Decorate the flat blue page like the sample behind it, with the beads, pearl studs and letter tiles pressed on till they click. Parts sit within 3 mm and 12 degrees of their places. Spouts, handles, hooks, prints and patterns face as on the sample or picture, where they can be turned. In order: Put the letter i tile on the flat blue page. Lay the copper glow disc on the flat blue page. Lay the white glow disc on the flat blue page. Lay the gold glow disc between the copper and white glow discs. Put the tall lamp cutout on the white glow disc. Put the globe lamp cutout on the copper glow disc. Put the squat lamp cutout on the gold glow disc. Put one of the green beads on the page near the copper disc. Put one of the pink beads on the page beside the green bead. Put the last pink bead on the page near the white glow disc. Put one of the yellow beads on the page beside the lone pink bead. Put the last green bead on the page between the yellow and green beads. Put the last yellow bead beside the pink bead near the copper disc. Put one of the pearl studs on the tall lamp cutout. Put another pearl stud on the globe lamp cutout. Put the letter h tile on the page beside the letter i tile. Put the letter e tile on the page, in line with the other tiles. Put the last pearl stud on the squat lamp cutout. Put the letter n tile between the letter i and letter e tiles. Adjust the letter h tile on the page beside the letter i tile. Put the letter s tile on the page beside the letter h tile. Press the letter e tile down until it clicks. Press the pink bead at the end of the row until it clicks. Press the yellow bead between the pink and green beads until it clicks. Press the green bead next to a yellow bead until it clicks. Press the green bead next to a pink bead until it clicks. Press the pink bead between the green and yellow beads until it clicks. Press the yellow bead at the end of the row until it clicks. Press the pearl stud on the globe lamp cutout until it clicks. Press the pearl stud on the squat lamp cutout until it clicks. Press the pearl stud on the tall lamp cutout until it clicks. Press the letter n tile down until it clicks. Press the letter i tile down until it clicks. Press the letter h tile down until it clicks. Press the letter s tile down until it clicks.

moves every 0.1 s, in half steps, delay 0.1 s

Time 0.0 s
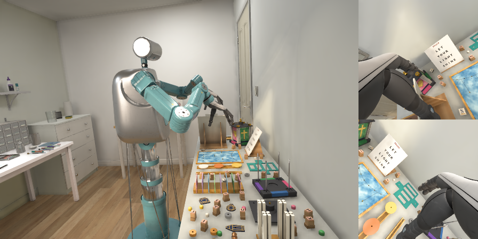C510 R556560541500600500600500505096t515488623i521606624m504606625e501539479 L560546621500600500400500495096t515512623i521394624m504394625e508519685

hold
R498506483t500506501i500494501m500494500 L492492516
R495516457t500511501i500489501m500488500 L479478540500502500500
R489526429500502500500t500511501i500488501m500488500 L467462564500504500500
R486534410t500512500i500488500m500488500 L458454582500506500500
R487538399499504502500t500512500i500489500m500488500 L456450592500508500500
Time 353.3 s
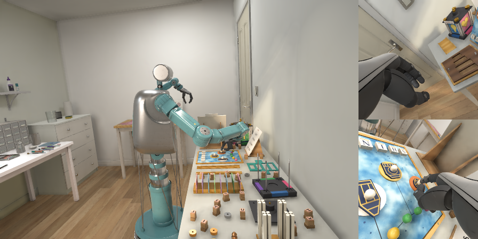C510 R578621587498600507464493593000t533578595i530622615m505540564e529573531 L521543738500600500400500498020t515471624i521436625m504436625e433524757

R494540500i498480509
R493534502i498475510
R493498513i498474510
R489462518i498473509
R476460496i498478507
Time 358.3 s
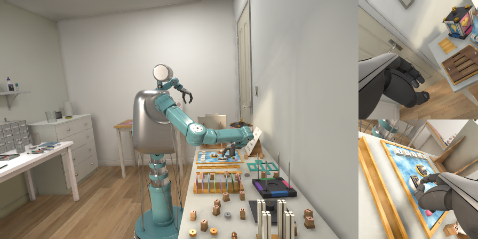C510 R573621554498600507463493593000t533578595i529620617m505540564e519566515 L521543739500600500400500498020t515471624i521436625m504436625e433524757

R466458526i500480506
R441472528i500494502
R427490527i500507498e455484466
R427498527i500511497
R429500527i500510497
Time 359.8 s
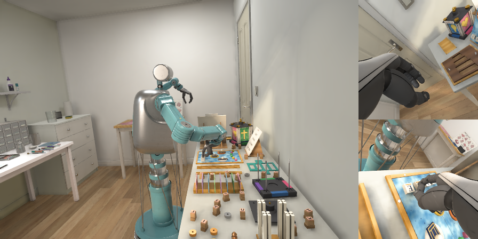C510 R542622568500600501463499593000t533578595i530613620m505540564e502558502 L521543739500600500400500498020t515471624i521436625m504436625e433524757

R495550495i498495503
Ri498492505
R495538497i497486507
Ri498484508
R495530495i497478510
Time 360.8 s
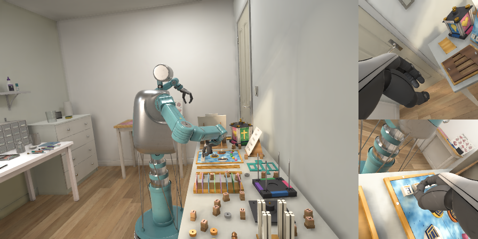C510 R542619569499600501463499593000t533578595i527602624m505540564e502558501 L521543739500600500400500498020t515471624i521436625m504436625e433524757

R508492539i501505498
R509504537i501510497
R506512524i502511497
R502518509i501507498
R501524498
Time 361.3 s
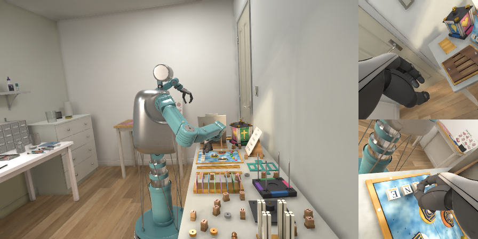C510 R544619577501600498463502593000t533578595i528608622m505540564e507564506 L521543739500600500400500498020t515471624i521436625m504436625e433524757

R500526494
R500530494
R500540492
R498546493i499497501
R496550493
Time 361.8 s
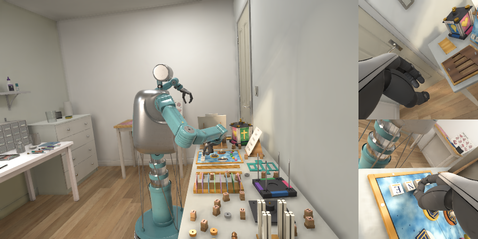C510 R545622576499600503463497593000t533578595i530615619m505540564e506565507 L521543738500600500400500498020t515471624i521436625m504436625e433524757

R493544494i498494503
Ri498489505
R492534498i498486507
Ri498485507
R492526500i498483508
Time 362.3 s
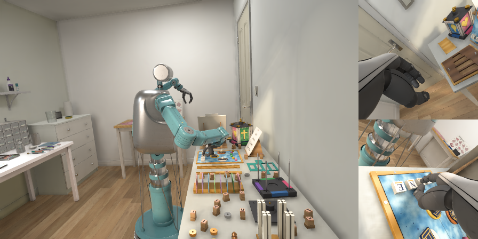C510 R545624576498600506463493593000t533578595i530622615m505540564e505566507 L521543739500600500400500498020t515471624i521436625m504436625e433524757

R492494506i497481508
R493462513i497481508
R500460525i498484506
R505474536
R505492545i501504499
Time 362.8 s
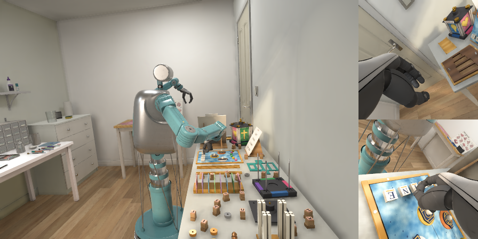C510 R544618580500600500463500593000t533578595i527602624m505540564e507565507 L521543739500600500400500498020t515471624i521436625m504436625e433524757

R505504543i502508498
R504512526
R502518509
R501522498i500502499
R499526496
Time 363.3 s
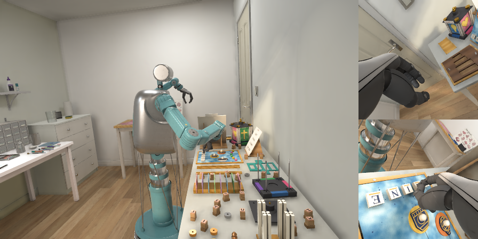C510 R545620587501600498463502593000t533578595i529609622m505540564e511571513 L521543739500600500400500498020t515471624i521436625m504436625e433524757

R500532494
R498540491
R498546491i499497501
R496550493i499496502
R493546496i499495502
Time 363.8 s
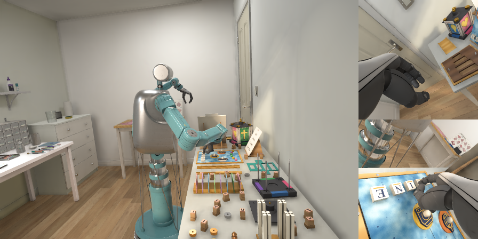C510 R546623585499600505463495593000t533578595i530617618m505540564e509571512 L521543738500600500400500498020t515471624i521436625m504436625e433524757

Ri498492504
Ri498488506
Ri498485507
R492526498i497483508
R493494504i497482508
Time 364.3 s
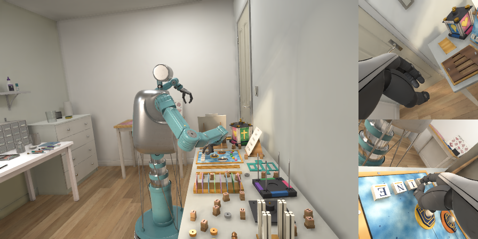C510 R546624585497600506463493593000t533578595i530622615m505540564e509572512 L521543739500600500400500498020t515471624i521436625m504436625e433524757

R495462513i498481508
R499458527i499483506
R505472538i500492503
R505492543i501504499
R506504541i501508498
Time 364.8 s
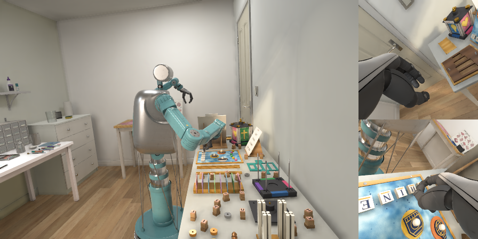C510 R546617592501600499463501593000t533578595i528601624m505540564e513572515 L521543739500600500400500498020t515471624i521436625m504436625e433524757

R504514526
R502518509
R501522498
R499526496
R500530494
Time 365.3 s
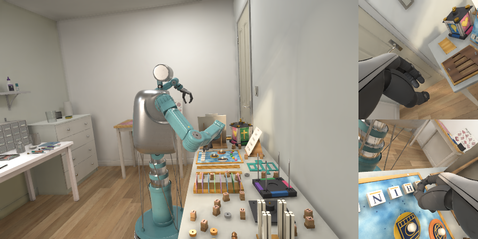C510 R547620596501600499463501593000t533578595i529610621m505540564e515576520 L521543739500600500400500498020t515471624i521436625m504436625e433524757

R498540491
R498546491
R496550493i499496502
R493546494i499495502
R493540496i498489505
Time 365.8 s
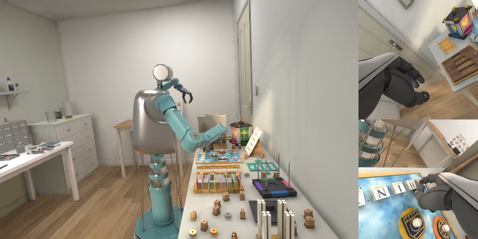C510 R547624595498600506463494593000t533578595i530620617m505540564e513576519 L521543738500600500400500498020t515471624i521436625m504436625e433524757

hold
Ri498483507
R494528500i498482508
R492498506i498480508
R493466511i498480508
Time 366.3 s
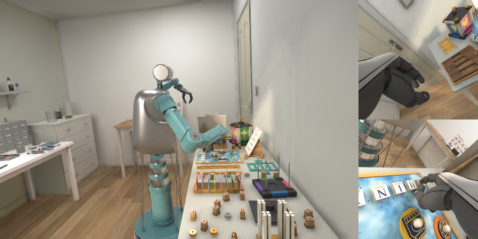C510 R547624595497600506463493593000t533578595i530619617m505540564e513576519 L521543739500600500400500498020t515471624i521436625m504436625e433524757

R496448507i498482506
R504444501i499493502
R523458491i501506499
R547472487i501510497
R571476481
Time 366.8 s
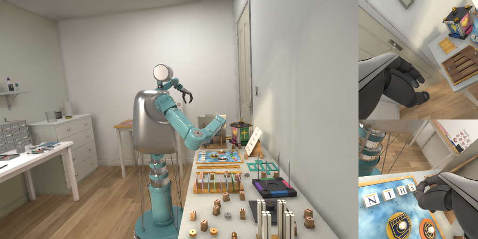C510 R549612595501600499463502593000t533578595i528603624m505540564e517573519 L521543739500600500400500498020t515471624i521436625m504436625e433524757

R584476478
R582476480
R569480483i500501500
R540488490
hold
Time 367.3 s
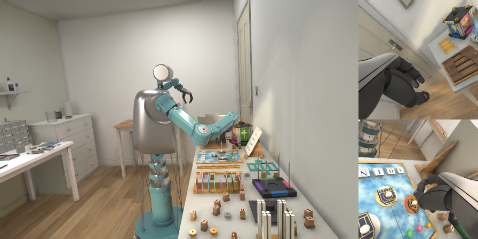C510 R569606590501600499463502593000t533578595i528610621m505540564e527570524 L521543739500600500400500498020t515471624i521436625m504436625e433524757

hold
hold
Rt500498502m500500501
Rt499484516i498499501m500498512
R501500498t494457530i495497502m500510541
Rt489430528i494496502m499541557
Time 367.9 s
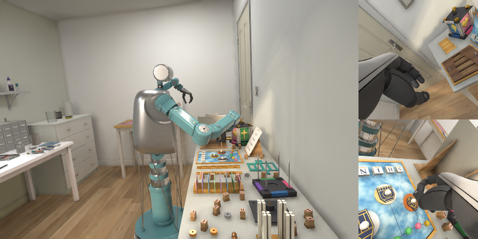C510 R569606590501600498463502593000t533575598i528610622m505539566e528569525 L521543739500600500400500498020t515471624i521436625m504436625e433524757

R500500500t486427515i495497502m499565548
Rt487446501i497498501m499558523
Rt492471496m499534504
Rm500512499
hold
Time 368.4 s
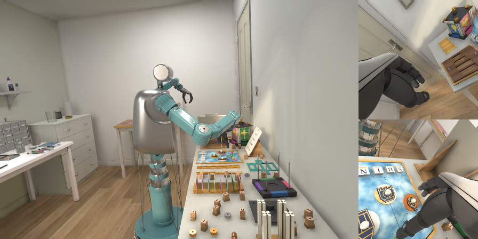C510 R569606590501600498463502593096t517492624i521606624m504602626e528569525 L521543739500600500400500498020t515471624i521436625m504436625e433524757

R499496496
R498476485500496500500t499499500m500501500
R495454470500492500500
R493432455500482500500e505474481
R489420446500474500500
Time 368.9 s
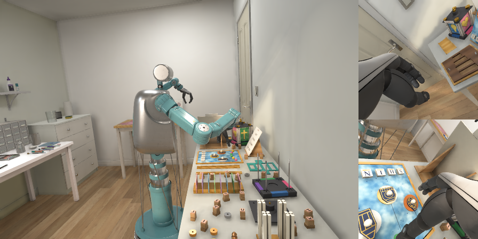C510 R569601586501600498461502592096t515487623i521606624m504606625e528567523 L521543739500600500400500498020t515471624i521436625m504436625e433524757

R487416445499470502500e510450476
R490414444499470502500e510430468
R490414444501472502500e509420465
R490414444501472502500e504422468
R490414444499472502500e502426476
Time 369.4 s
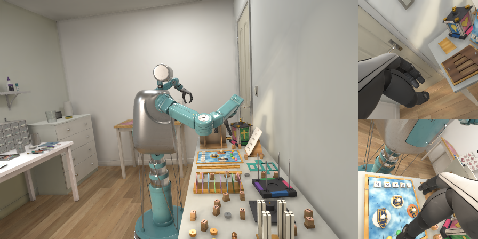C510 R565579572501600499439501579096t515487623i521606624m504606625e530552515 L521543739500600500400500498020t515471624i521436625m504436625e433524757

R490416444500472500500e501430482
R489422446499476502500e498436485
R491432454499482502500e493440486
R494460474e492462490
hold
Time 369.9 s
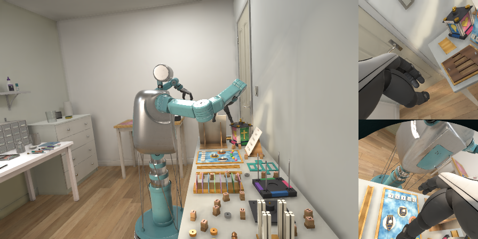C510 R563558558500600500423500563096t515488623i521606624m504606625e529534510 L521543739500600500400500498020t515471624i521436625m504436625e433524757

hold
hold
hold
R500500500500498500500
R501500502
